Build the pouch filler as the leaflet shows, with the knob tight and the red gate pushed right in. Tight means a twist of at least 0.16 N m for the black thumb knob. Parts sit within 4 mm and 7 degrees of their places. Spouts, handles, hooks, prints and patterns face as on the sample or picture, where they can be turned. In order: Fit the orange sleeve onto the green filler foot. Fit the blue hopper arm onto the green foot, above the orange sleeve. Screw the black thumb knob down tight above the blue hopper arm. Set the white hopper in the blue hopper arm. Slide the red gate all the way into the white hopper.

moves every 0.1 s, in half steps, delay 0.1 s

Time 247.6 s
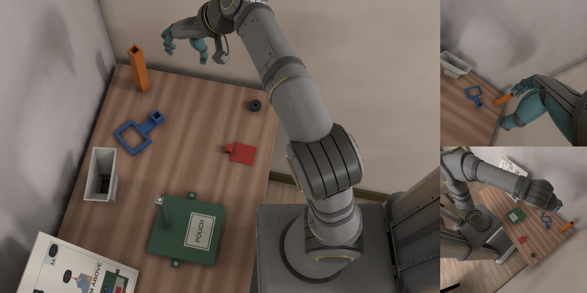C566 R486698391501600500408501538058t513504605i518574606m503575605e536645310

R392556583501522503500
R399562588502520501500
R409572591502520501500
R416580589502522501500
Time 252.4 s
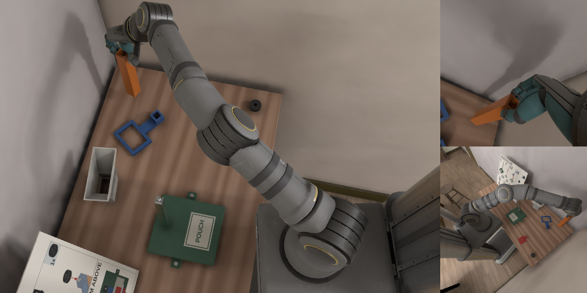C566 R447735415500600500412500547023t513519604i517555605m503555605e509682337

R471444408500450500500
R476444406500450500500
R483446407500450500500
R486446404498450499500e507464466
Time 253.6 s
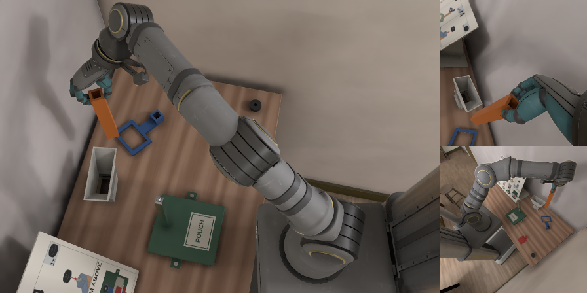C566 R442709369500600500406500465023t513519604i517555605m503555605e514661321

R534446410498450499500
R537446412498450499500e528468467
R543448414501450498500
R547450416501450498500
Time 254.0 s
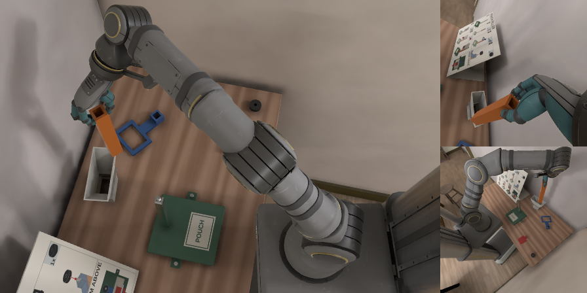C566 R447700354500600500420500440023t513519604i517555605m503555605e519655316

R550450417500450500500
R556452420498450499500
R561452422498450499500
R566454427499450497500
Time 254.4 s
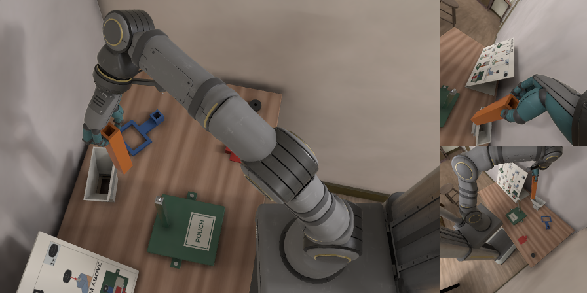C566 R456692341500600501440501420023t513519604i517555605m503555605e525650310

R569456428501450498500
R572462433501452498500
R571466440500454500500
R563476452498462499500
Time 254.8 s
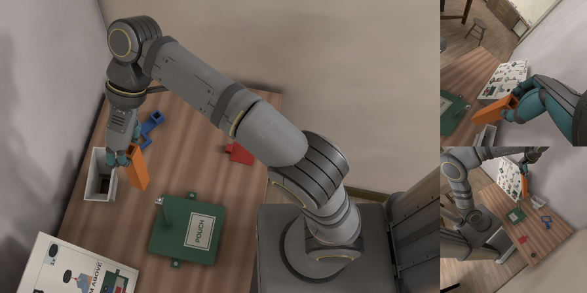C566 R467685329500600501464501407023t513519604i517555605m503555605e534645307

R549486465498470499500
R531494479499482497500
hold
hold
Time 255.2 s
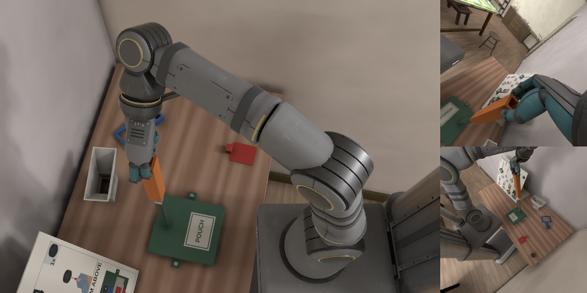C566 R475683323500600501479501402023t513519604i517555605m503555605e541643306

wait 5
R499500502
hold
hold
R497512503
R497522503
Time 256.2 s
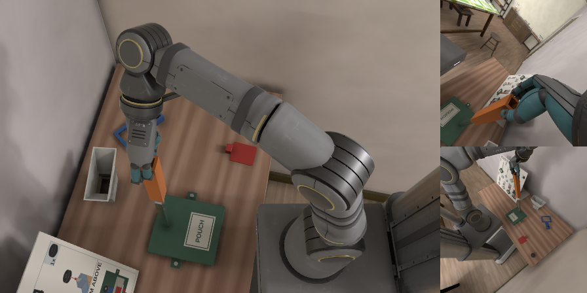C566 R475683323501600501480501402023t513519604i517555605m503555605e541642306

R497534503497498501500
R497538501
R499540502
R500540500500500500500
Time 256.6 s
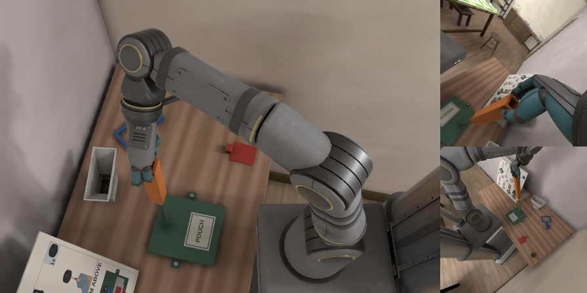C566 R475687323501600500480500402023t513519604i517555605m503555605e541643306

R500550500t500515497i500489497m500495499
R500564500
R497582501
R497596501
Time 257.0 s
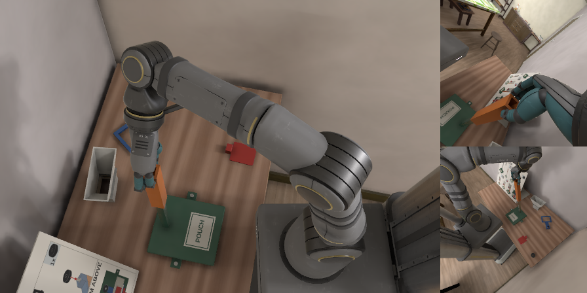C566 R475696323501600500481500402023t512519605i518554606m503555605e541643306

R499604502
R500608500
R500608500
R500608500
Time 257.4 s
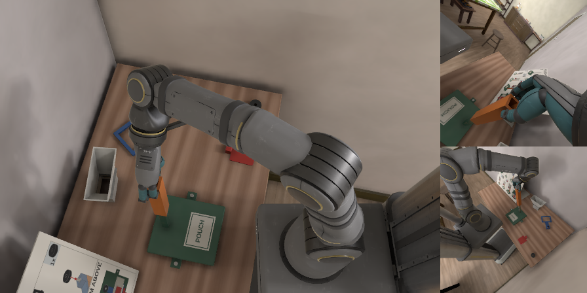C566 R475712323501600500481500402023t512519605i518554606m503555606e537644306

R499608502e452520498
R499606502e448524499
R499598502
R499586502
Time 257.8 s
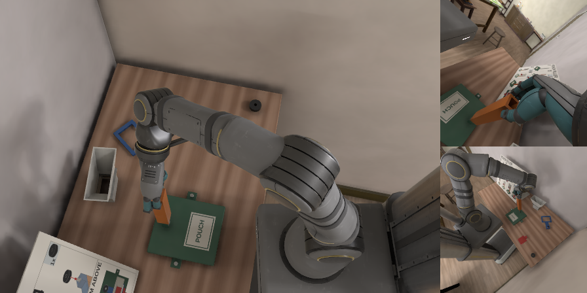C566 R475730323501600500481500402023t512519605i518554606m503555606e530647306

R499566502
R500546500
R500526500
hold
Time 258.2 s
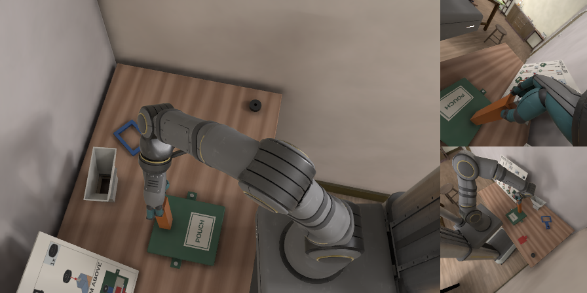C566 R475742323501600500481500402023t512519605i518554606m503555606e523650307

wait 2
Rt501508499i499495499m500497499
Rt500501500i500500501m500499500
Rt500499500i500501500m500501500
Rt500499500i500502500m500502500
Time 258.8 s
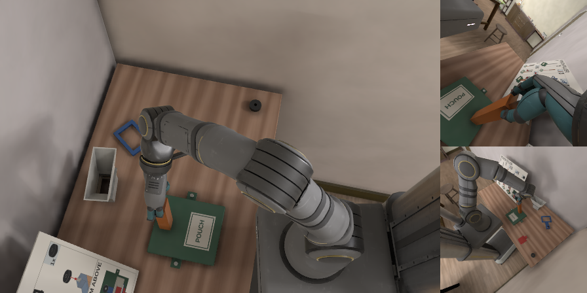C566 R475743323500600500481500402025t512518605i518555606m503556606e523651307

Rt500498500i500502499m500503500
Rt500497500i500503500m500503500
Rt500493499i500509499m500509499
Rt500489499i500514499m500513499
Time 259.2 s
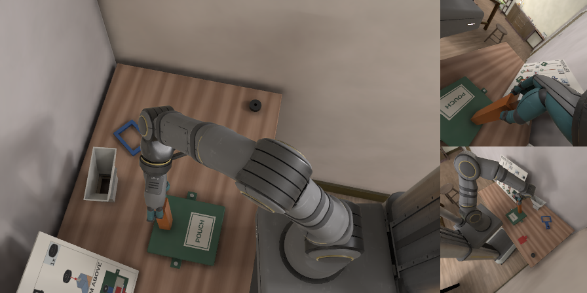C566 R475744323500600500481500402030t512515605i518558606m503559606e523651307

Rt500488500i500515500m500514500
Rt500493500i500510500
hold
hold
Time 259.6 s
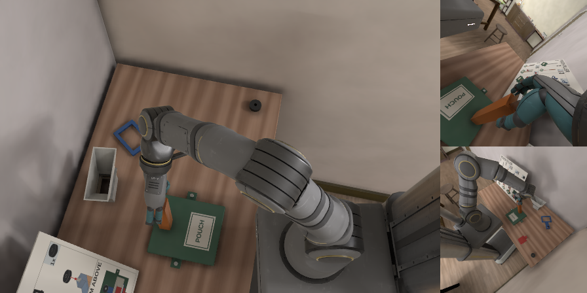C566 R475744323500600500481500402056t512504605i518573606m503573605e523651307

R499492502
R499478502
R499454502
R500424500
R499410502500502500500
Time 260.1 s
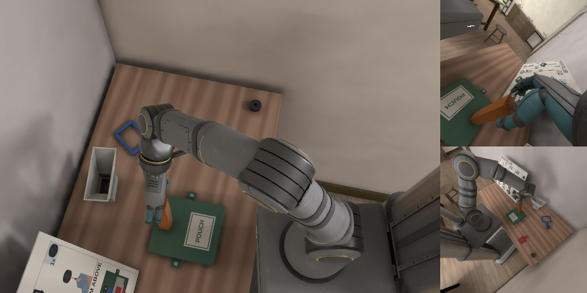C566 R475741323501600500481500402057t512504604i518574605m503574606e524650307

R499414508500506500500
R496434523500516500500
R493458545500528500500
R490478566500540500500
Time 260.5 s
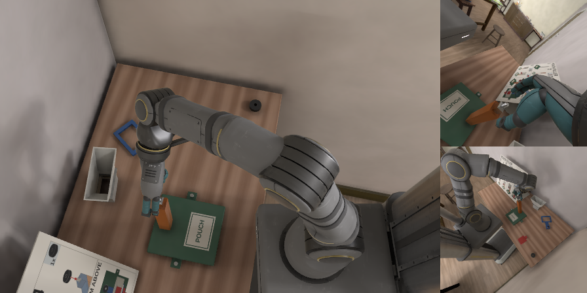C566 R475727325500600500478500403057t512504604i518574605m503574606e531646306

R487492578500546500500
R487500584500550500500
R488504585500550500500
R488508585500552500500e477514516
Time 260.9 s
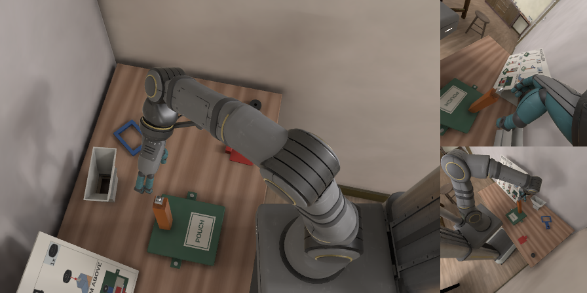C566 R473725336500600500455500411057t512504604i518574605m503574606e531647309

R488510585500552500500
R487514584500552500500
R487516584502550501500
R487520584502550501500
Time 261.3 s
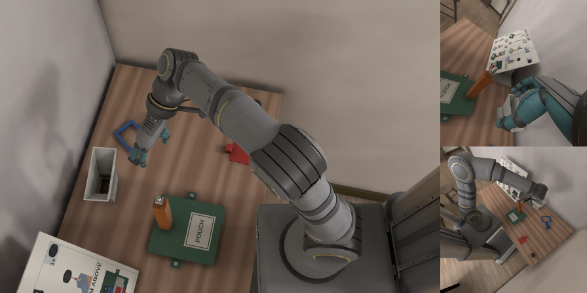C566 R471726349501600499431500427057t512504604i518574605m503574606e527649312

R487524582502550501500
R488528580500552500500
R489530578500552500500
R490534577500552500500
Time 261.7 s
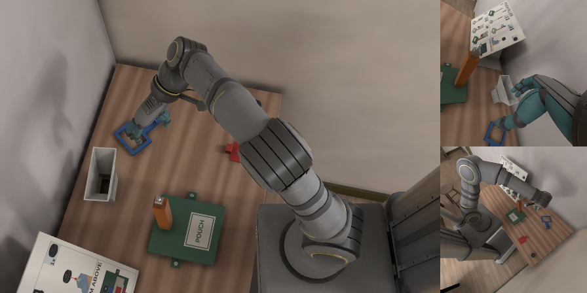C566 R469730363500600500414500450057t512504604i518574605m503574606e523652316

R490536577502550501500
R489540574502550501500
R490544572502550501500e470530517
R489550569502552501500
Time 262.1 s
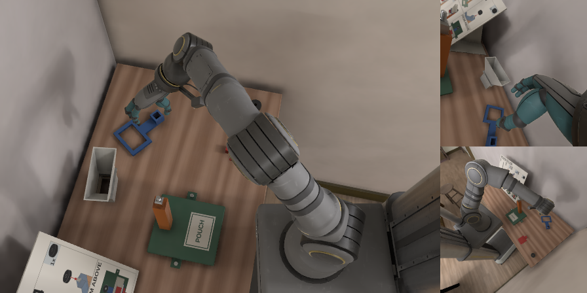C566 R468736376501600499403500476057t512504604i518574605m503574606e520656320

R490554566502552501500
R490558561502552501500
R492562556502550501500
R492566551502550501500
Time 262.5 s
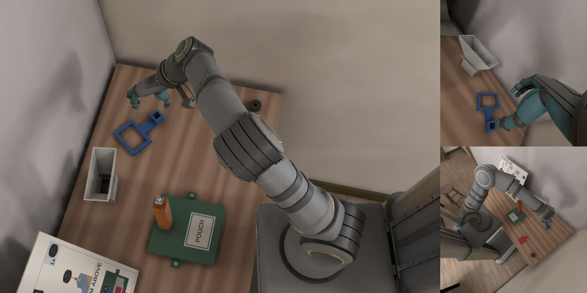C566 R466744387500600500400500505057t512504604i518574605m503574606e515661323

R494570548500550500500
R495572541500552500500
R493576534500552500500
R496578529502552501500
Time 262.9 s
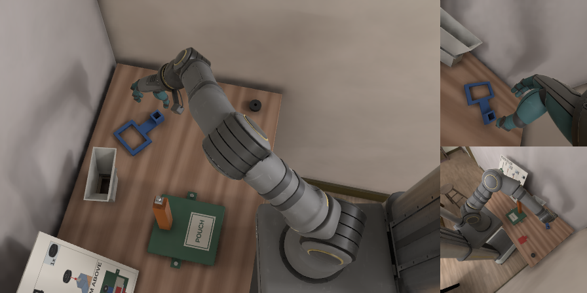C566 R465756395500600499406500533057t512504604i518574605m503574606e511668326

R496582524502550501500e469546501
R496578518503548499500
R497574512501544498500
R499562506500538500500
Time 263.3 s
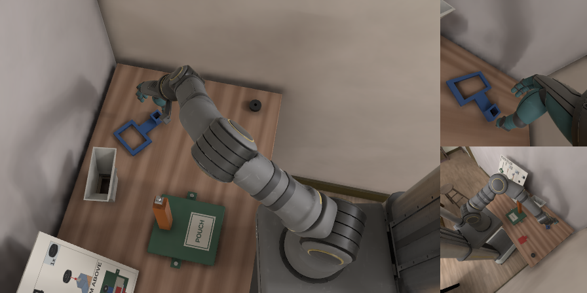C566 R465769399500600500419500559057t512504604i518574605m503574606e506675326

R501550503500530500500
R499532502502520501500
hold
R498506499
